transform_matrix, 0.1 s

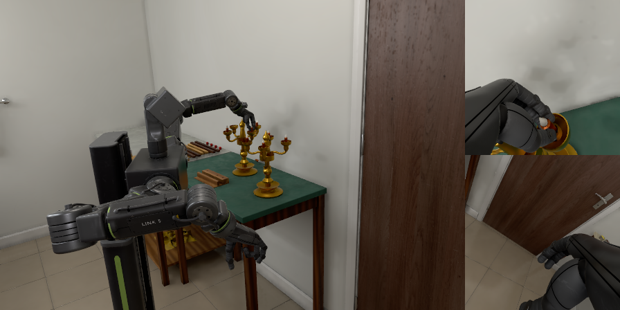R 304 -453 192, 0 0 -100, 94 34 0, 55, tips 13 5 105, 20 73 106, 5 73 105, -8 34 55, -17 33 50. L 427 624 265, 17 -11 -98, -65 -76 -2, 7, tips 12 -28 104, 21 -46 106, 5 -48 105, -8 -36 47, -18 -35 43. Base. Camera 270 -1224 695, 3 96 -29, 100 -5 -6
right matrix: -0.343 0.939 -0.003 0.304 0.939 0.343 0.000 -0.453 0.001 -0.003 -1.000 0.192; gripper: 0.055; thumb: 0.013 0.005 0.105; index: 0.020 0.073 0.106; middle: 0.005 0.073 0.105; ring: -0.008 0.034 0.055; little: -0.017 0.033 0.050
left matrix: 0.744 -0.647 0.169 0.427 -0.638 -0.762 -0.112 0.624 0.201 -0.025 -0.979 0.265; gripper: 0.007; thumb: 0.012 -0.028 0.104; index: 0.021 -0.046 0.106; middle: 0.005 -0.048 0.105; ring: -0.008 -0.036 0.047; little: -0.018 -0.035 0.043
base: 0.000 0.000 0.000

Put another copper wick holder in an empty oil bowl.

right matrix: -0.343 0.939 -0.003 0.304 0.939 0.343 -0.001 -0.452 0.000 -0.003 -1.000 0.192; index: 0.020 0.073 0.105; middle: 0.005 0.074 0.105; ring: -0.008 0.034 0.056
left matrix: 0.744 -0.647 0.169 0.426 -0.637 -0.762 -0.112 0.625 0.201 -0.024 -0.979 0.262; gripper: 0.000; thumb: 0.014 -0.038 0.101; index: 0.019 -0.040 0.103; middle: 0.005 -0.044 0.103; ring: -0.008 -0.035 0.047
